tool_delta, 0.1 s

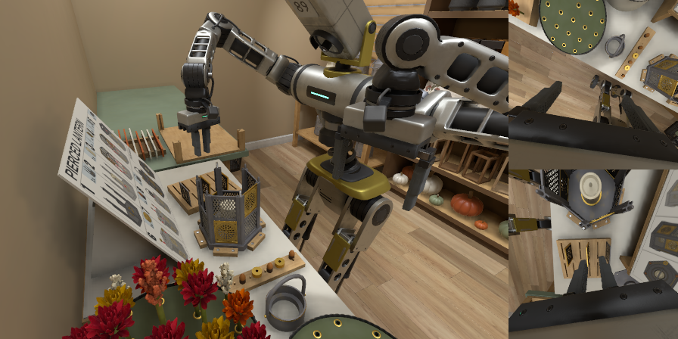R -151 338 731, -1 100 -1, -67 -1 -74, 22. L 188 235 376, 0 100 0, -67 0 75, 110. Base. Camera 546, 0 48 88, 100 0 0

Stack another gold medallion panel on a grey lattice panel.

R463480544501500516500 L500500500500500500500
